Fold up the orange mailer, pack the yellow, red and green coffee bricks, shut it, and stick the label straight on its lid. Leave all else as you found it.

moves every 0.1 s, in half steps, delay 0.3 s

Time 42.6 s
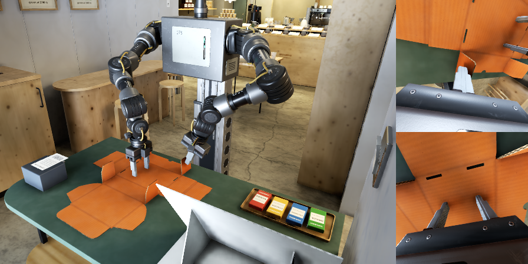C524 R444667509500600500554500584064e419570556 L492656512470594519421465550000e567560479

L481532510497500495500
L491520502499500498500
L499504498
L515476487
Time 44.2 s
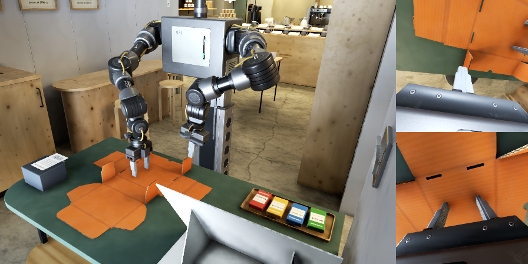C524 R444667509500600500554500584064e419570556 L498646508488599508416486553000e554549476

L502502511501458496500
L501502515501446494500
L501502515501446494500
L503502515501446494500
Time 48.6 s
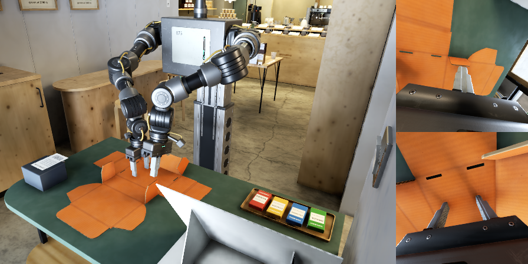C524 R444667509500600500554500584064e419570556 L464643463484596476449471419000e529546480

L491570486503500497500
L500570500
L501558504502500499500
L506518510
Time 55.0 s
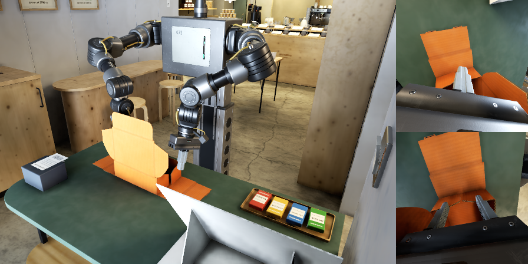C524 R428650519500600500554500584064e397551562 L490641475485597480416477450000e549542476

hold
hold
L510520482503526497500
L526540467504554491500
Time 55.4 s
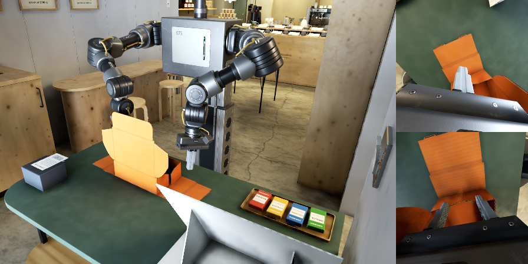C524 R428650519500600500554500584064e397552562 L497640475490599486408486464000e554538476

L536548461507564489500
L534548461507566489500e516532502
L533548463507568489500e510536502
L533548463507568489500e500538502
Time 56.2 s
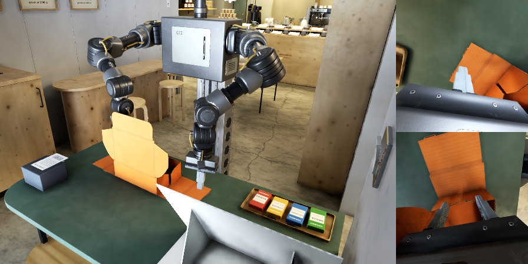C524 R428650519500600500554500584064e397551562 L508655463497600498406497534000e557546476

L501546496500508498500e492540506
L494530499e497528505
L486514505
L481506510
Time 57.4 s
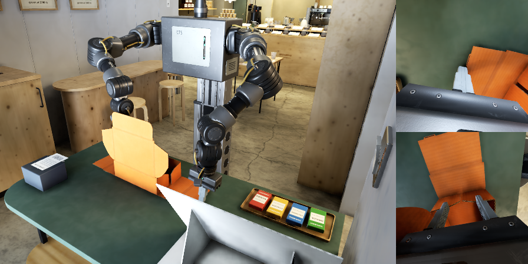C524 R428650519501600500554500584064e397551562 L509666461489599508417487554000e556556477

L480462508541500563500
L477458509537498560500
L470450514527500543500
L461440520516500526500
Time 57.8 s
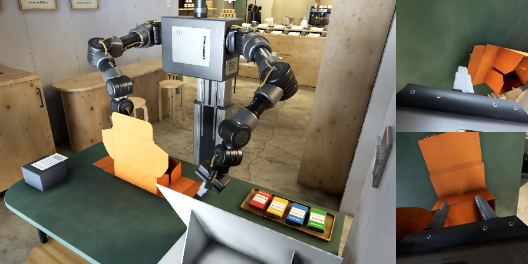C524 R428650519501600500554500584064e397551562 L507658463457586529428448547000e570558479

L449436527507498514500
L445442532499494506500
L440450535493490504500
R501524502 L436460538490486506500
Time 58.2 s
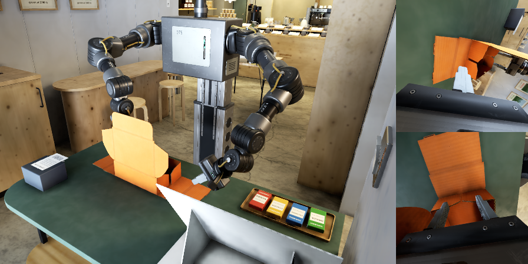C524 R428650519501600500554500584064e397551562 L501647467436565542446424536000e577562481

L429470541489484504500e514496503
L426480542485482501500
L424492544484484500500
L433502540485486501500
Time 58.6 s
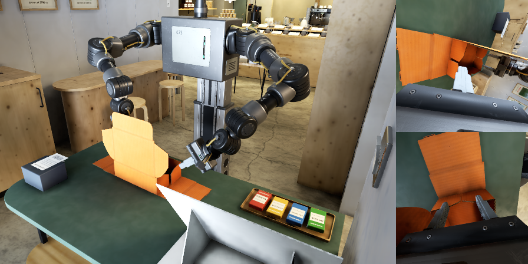C524 R428650519501600500554500584064e397551562 L488636475431564533446424536000e583559482

L485496505497498497500
L542486469506508493500
L574482447510512492500
L580490447512514494500
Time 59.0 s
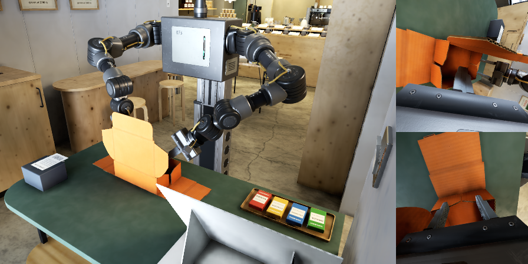C524 R428650519501600500554500584064e397551562 L474634484428567519442428538000e580561482

L576506446512514494500
L572524447510512492500
L569538450509512490500
L564542455508512492500
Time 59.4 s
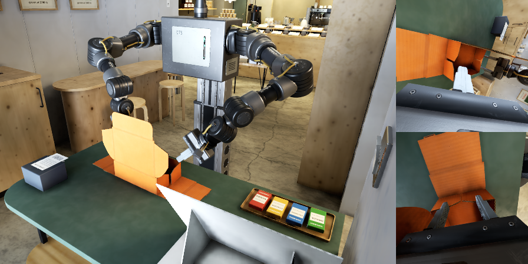C524 R428650519501600500554500584064e397551562 L489631474433569529442428538000e585555482

L540530470
L513512487
L500504498500500498500
hold
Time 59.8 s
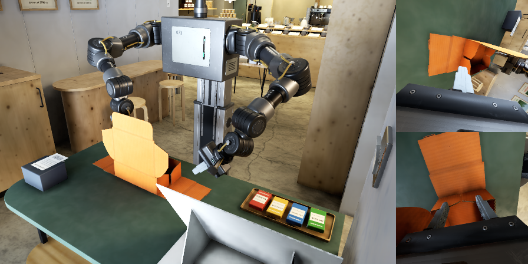C524 R428650519501600500554500584064e397551562 L504638465440570539442429538000e582554481

hold
hold
L513534487484500474500e481480492
L528564478469500450500e459472484
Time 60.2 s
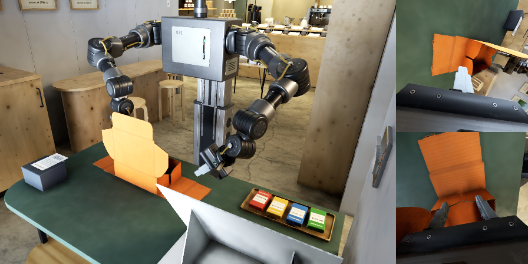C524 R428650519501600500554500584064e397551562 L504639464440570539441429538000e582555480

L530572476461500440500
L527570480461500438500
L518564484462500442500
L509562488467500449500
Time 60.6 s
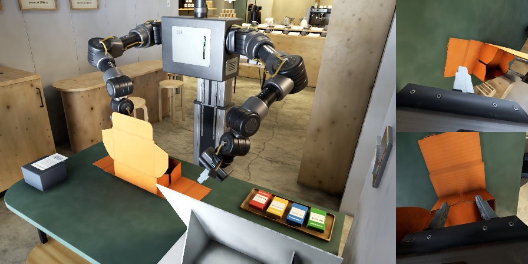C524 R428650519501600500554500584064e397551562 L508647462458587528427450547000e578552479

L501562494478500464500
L499562498488500481500
L498548500496500493500
L496532501
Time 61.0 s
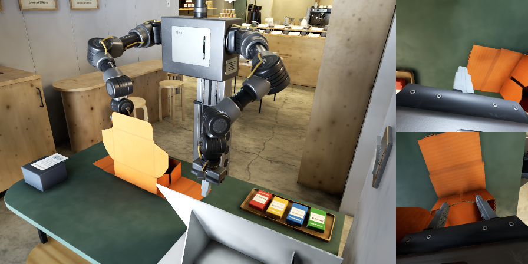C524 R428650519501600500554500584064e397551562 L512660459494600504416493555000e562552477

L486516505
L479510511
L477510511
hold
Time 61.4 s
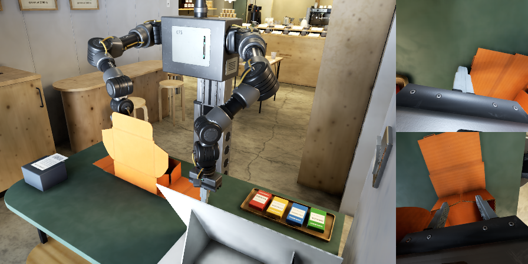C524 R428650519501600500554500584064e397551562 L512668460500600500416500554000e554558478

hold
L492508500
L489506502
L489498502506500510500
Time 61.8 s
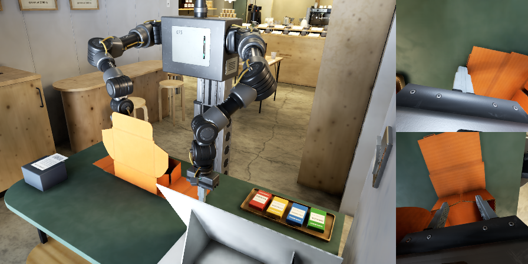C524 R428650519501600500554500584064e397551562 L510668461500600500416500554000e552558478

L489488502512502519500
L487478503520502529500
L487472503523500534500
L487480503516500526500
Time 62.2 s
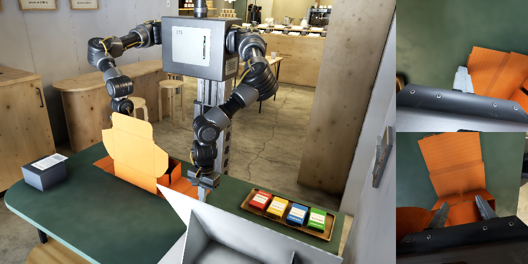C524 R428650519501600500554500584064e397551562 L509667461497600502416496554000e553558478

L489494502507500512500
hold
hold
L485486505518500527500
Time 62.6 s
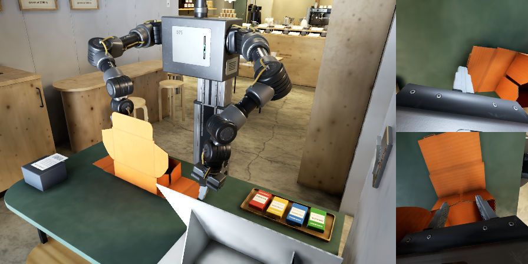C524 R428650519500600500554500584064e397551562 L509663462479597514419475553000e564557478

L480470508535500553500
L477462509542500565500
L477458511539500562500
L470446516528500546500
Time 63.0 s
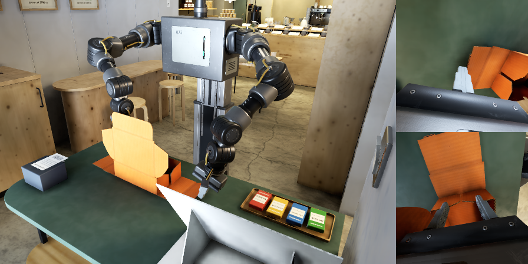C524 R428650519501600500554500584064e397551562 L508661462468592522422461550000e567558478

L460436522516500528500
L448434529507498514500
L443438532501496506500e528476502
L438448535494490507500e532482503
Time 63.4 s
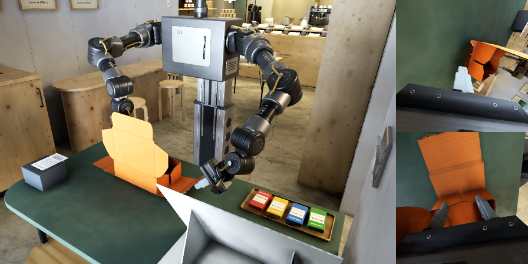C524 R428650519501600500554499584064e397551562 L503651465438567541443426537000e576563481

L434458538490486506500
L428470543486484505500
L426480544485484503500
L424496546485484501500
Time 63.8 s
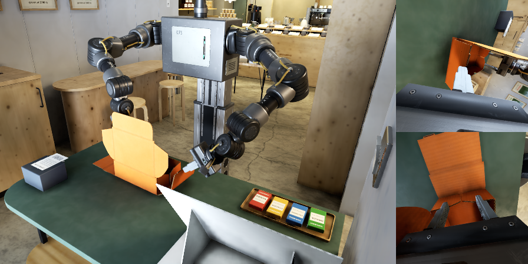C524 R428650519501600500554500584064e397551562 L492638472432564536446423535000e582559482

L431504539486486499500
L484496507495498497500
L542486469508510494500
L574484447512514493500
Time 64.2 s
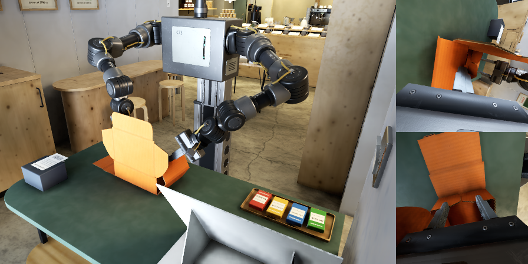C524 R428650519501600500554500584064e397551562 L476634483428566521443427537000e583561482

L579490444512514493500
L576506448510512492500
L573522449510512492500e497482495
L571538449510512492500e483490494
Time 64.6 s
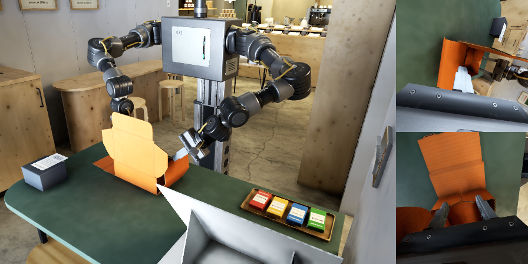C524 R428650519501600500554500584064e397551562 L485631477432569527442428538000e584558482

L565542451508512492500
L540530470
L513512487
L500504498500500498500
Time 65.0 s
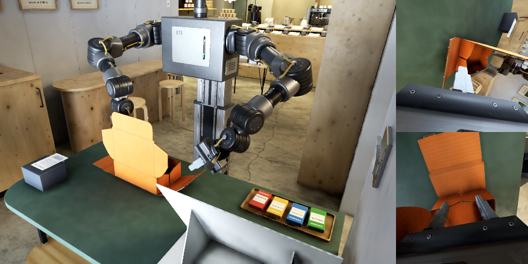C524 R428650519501600500554500584064e397551562 L501636467439570537441428538000e584554481

hold
L499506496500500498540
L513530487500500498540
L525556479500500498540
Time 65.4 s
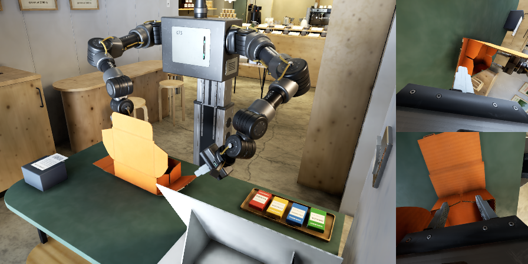C524 R428650519501600500554500584064e397552562 L504639464441570539441429538000e582555480

L533570475498500500540
L530568478498500500540
L508554492500498500528
L479540510499498504500
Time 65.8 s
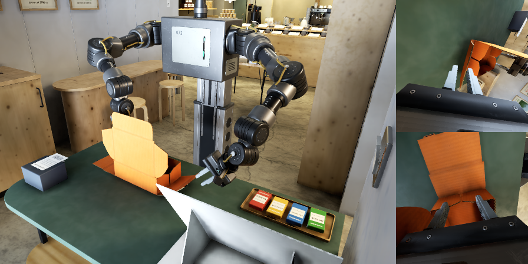C524 R428650519501600500554500584064e397552562 L508646462441571539440430538029e579557480

L455522526499496506500
L436508538498492510500
L428486543493486511500
L428470545489482512500
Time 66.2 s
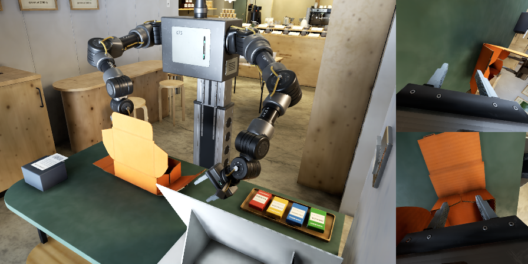C524 R428650519501600500554500584064e397551562 L508656462440570538441429538064e576565481

L424464546484476515500
L421470547480472516500
L424484546478470515500e522530520
L426498544477472511500e498538516
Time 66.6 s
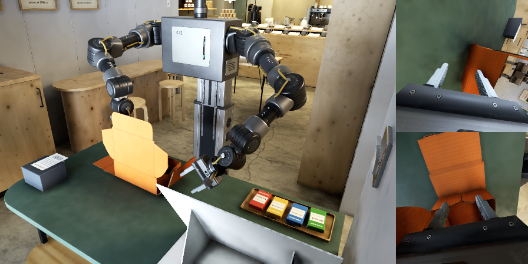C524 R428650519501600500554500584064e397551562 L493652471431567527443426537064e582568484

L433506540477482495500e467526501
L440506535477494476500
L456508523474500461500
L473514510470502452500
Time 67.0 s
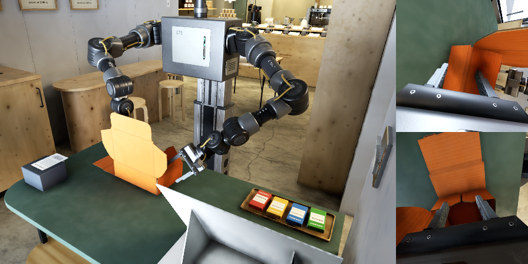C524 R428650519501600500554500584064e397551562 L478649481422563501442428537064e587574488

L485516501467502447500
L491518496468502445500
L494520492467502447500
L496524489468500452500e356480501
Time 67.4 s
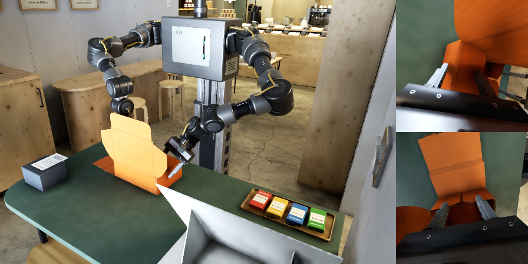C524 R428650519501600499554500584064e397551562 L471650486442580486425454548064e572573484

L510536482480500464500e408494507
L522546474489500479500
L526554475
L518550484
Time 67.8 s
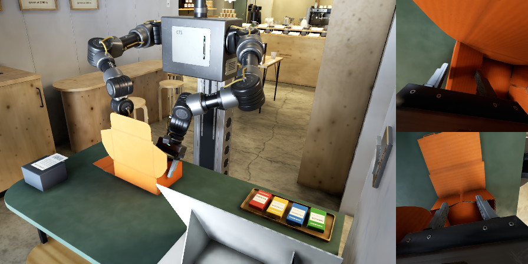C524 R428650519501600500554500584065e397551562 L470653485470589467417492555064e546568481

L508532492
L501514496
hold
hold
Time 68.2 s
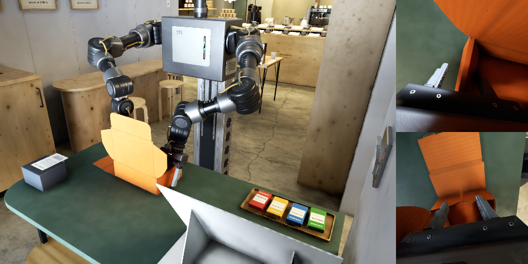C524 R428650519501600500554500584065e397551562 L474662482475590464416499555065e543572483

L501504496500500498460
L499504496500500498460
L499504498500500500460
L499502498500500500460
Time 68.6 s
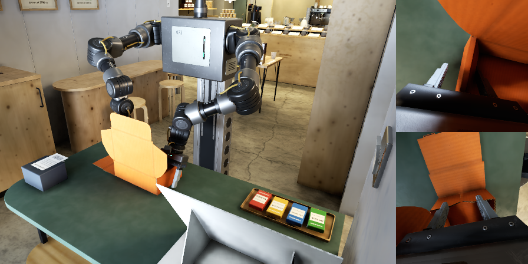C524 R428650519501600500554500584065e397551562 L474663482476590464416499555065e544572483

L501502496500500500461
hold
hold
hold
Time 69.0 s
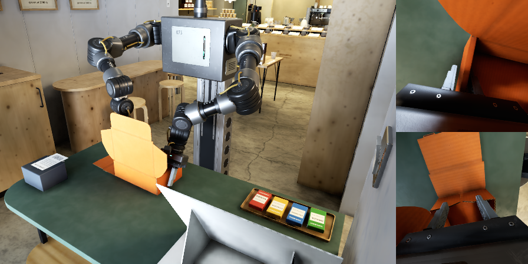C524 R428650519501600500554500584065e397551562 L474663482476590464416499555025e544573483

hold
hold
L499502496500500500500
hold
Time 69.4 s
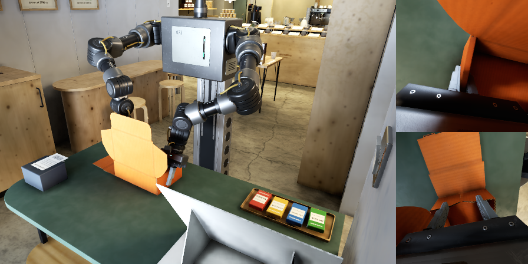C524 R428650519501600499554500584065e397551562 L474663482476590464416499555009e544572483

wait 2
R499510504 L499506496500500500508
R499496504
R500482502 L499510496
R500468500
